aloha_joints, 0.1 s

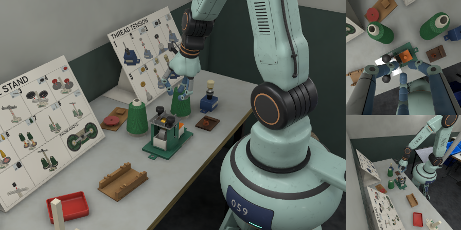R joints 100 11 136 28 23 99, -65 -381 177, 2 -24 -97, -73 66 -18, 24, tips 0 -20 147, 18 10 146, -17 10 146. Torso joints 277. Base. Camera 806 410 808, -63 -58 -52, -69 72 3
[1.745, 0.185, 2.380, 0.493, 0.405, 1.729, 0.17, 0.000, -0.020, 0.147, 0.018, 0.010, 0.146, -0.017, 0.010, 0.146, 0.277, 0.000, 0.000, 0.000]

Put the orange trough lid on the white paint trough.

[1.726, 0.077, 2.457, 0.463, 0.330, 1.777, 0.17, 0.000, -0.020, 0.146, 0.017, 0.010, 0.146, -0.017, 0.010, 0.146, 0.277, 0.000, 0.000, 0.000]
